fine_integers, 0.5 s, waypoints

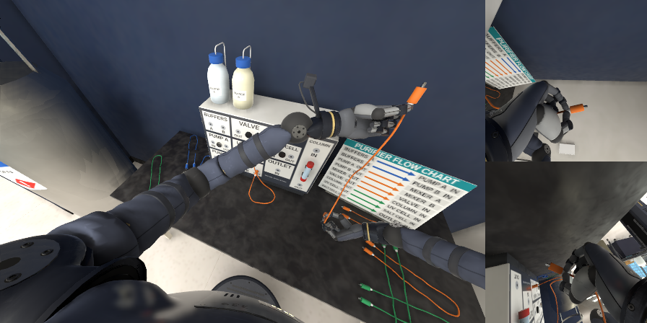R 462 -234 119, 57 82 -8, -55 31 -77, 0, tips 17 36 107, 19 52 108, 7 45 63, -10 43 57, -22 41 51. L 484 -239 597, -33 -80 50, -75 54 38, 0, tips 17 -36 107, 19 -52 108, 6 -45 64, -10 -42 57, -22 -42 52. Base. Head 14 49. Camera 126 18 766, 64 16 -75, 24 -97 0
46159,-23431,11897,-13228,9905,598,0,1678,3649,10705,1937,5164,10836,678,4465,6343,-998,4299,5655,-2192,4148,5148,48355,-23926,59653,7826,-7360,6616,0,1692,-3594,10651,1947,-5202,10815,636,-4496,6428,-1016,-4230,5690,-2170,-4161,5182,0,0,0,2432,8538

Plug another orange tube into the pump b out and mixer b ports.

46303,-35116,18223,-13560,5463,-3355,0,1839,4165,10482,2008,4744,10602,679,4466,6512,-997,4297,5749,-2171,4149,5217,48631,-22762,58722,8227,-7197,6526,0,1752,-4027,10443,2010,-4772,10573,637,-4496,6441,-1029,-4226,5681,-2127,-4165,5196,4,0,1,2413,8534
